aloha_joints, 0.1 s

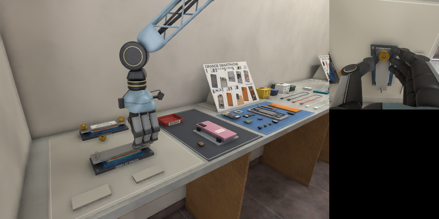R joints 35 64 50 100 -64 50 -123, 737 -2 60, 0 0 -100, -98 20 0, 28, tips 0 -27 176, 30 26 178, 0 24 178, -30 25 178. Torso joints 645. Base. Camera 278 323 358, 68 -66 -33, -70 -71 -1
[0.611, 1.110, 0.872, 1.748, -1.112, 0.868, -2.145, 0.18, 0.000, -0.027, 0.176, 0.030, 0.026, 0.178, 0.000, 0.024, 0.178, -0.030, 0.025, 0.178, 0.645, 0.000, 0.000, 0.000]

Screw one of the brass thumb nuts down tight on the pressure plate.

[0.650, 1.142, 0.928, 1.762, -1.163, 0.905, -2.503, 0.12, 0.000, -0.022, 0.176, 0.030, 0.016, 0.178, 0.000, 0.018, 0.178, -0.030, 0.015, 0.178, 0.645, 0.000, 0.000, 0.000]
